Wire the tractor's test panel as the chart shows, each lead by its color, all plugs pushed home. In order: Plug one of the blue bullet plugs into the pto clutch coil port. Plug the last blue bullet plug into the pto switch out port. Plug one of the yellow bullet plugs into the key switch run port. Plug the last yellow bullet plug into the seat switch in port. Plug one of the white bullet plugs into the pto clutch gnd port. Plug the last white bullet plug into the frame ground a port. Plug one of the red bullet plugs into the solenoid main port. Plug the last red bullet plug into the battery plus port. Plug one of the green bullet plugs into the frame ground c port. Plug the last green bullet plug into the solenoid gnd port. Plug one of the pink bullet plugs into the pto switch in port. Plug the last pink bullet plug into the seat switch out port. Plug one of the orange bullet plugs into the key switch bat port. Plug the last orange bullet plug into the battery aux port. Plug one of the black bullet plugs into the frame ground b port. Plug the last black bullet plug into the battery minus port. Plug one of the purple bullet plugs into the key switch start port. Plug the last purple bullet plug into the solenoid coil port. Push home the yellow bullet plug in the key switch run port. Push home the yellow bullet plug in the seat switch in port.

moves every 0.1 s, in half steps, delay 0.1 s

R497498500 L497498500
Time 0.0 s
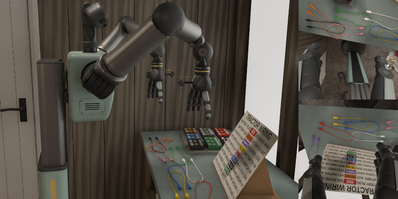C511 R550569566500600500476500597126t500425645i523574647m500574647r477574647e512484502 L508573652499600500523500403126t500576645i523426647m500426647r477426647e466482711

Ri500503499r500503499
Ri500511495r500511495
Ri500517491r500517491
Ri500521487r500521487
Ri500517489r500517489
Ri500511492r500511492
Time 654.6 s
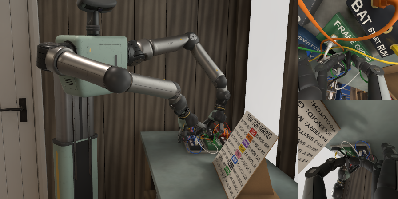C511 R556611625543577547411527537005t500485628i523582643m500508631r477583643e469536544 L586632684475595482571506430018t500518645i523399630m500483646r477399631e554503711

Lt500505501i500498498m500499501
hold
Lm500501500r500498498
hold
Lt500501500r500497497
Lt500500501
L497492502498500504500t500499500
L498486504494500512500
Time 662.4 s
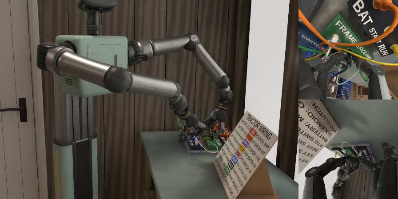C511 R556611625543577547411527537005t500485628i523582643m500508631r477583643e469536544 L587631684468593479571509430013t500516645i523397629m500486647r477400632e555504710

Lt500496500m500505500
Lt500501500m500506500
Lt500494498i500501501m500510496
Lt500483492i500505504m500526486r500500499
L497498500t500473486i500506505m500537474r500503502
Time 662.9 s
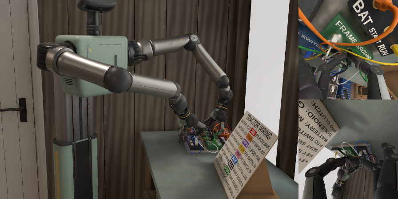C511 R556611625543577547411527537005t500485628i523582643m500508631r477583643e469536544 L587631684468593479571509430007t500515645i523398629m500491647r477401632e555504710

Lt500471484i500506505m500540471r500505504
Li500506505r500505503
Li500506505r500503502
Li500507505r500502501
Li500507505
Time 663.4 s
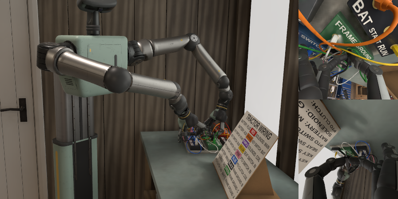C511 R556611625543577547411527537005t500485628i523582643m500508631r477583643e469536544 L587631684468593479571509430004t500513644i523406637m500491646r477412641e555504710

hold
Li500504503r500497498
Li500492494
Li500492494
Li500494495
Li500494495
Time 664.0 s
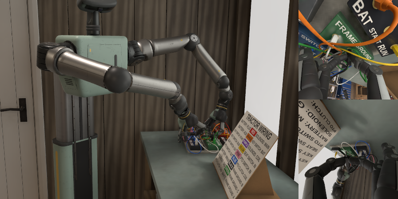C511 R556611625543577547411527537005t500485628i523582643m500508631r477583643e469536544 L587631684468593479571509430004t500513644i523406637m500491646r477415642e555504710

hold
hold
Li500494495
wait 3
L496502498
L496506498
L497506500
hold
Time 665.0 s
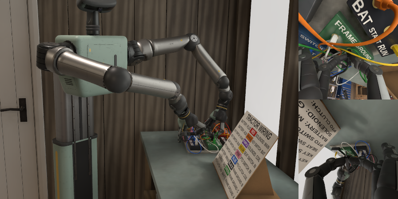C511 R556611625543577547411527537005t500485628i523582643m500508631r477583643e469536544 L587631684468593479571509430004t500512644i523405636m500491646r477415642e556504709

L497504502
L495506503
L494516502
L496524501
L494522502
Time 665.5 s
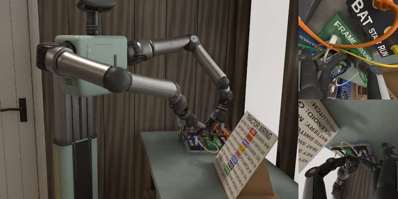C511 R556611625543577547411527537005t500485628i523582643m500508631r477583643e469536544 L587632684468592479571508430004t500511643i523405635m500490646r477414642e556505709

hold
L497500502
L495484503
L495486503
L496488501
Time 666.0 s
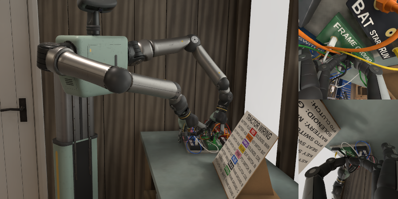C511 R556611625543577547411527537005t500485628i523582643m500508631r477583643e469536544 L587633684468592479571509430004t500512644i523405635m500490647r477414642e556505709

hold
hold
hold
hold
Lt500505501i500495496m500500498r500483487
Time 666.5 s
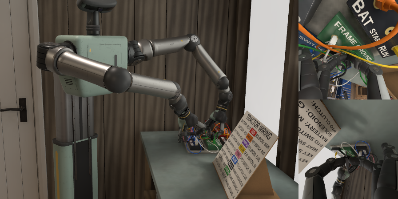C511 R556611625543577547411527537005t500485628i523582643m500508631r477583643e469536544 L587632684468593479571509430004t500512644i523405635m500490647r477414642e555505709

Lt500510502m500490500
Lt500511502m500488499
Lt500510502i500496496m500488500
Lt500507501i500497497m500496500
Lt500505500i500497497
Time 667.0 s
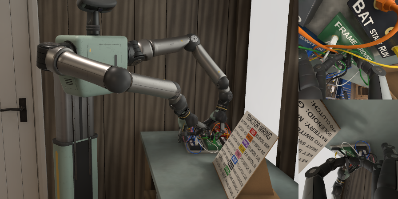C511 R556611625543577547411527537005t500485628i523582643m500508631r477583643e469536544 L587632684468593479571509430027t500523646i523401632m500479646r477398630e556505709

L497480500
L497450500t500499500m500502501
L496434498499514496500t500496500
L494438499499540488500e494448485
L496450498501560484500m500501500e499446464
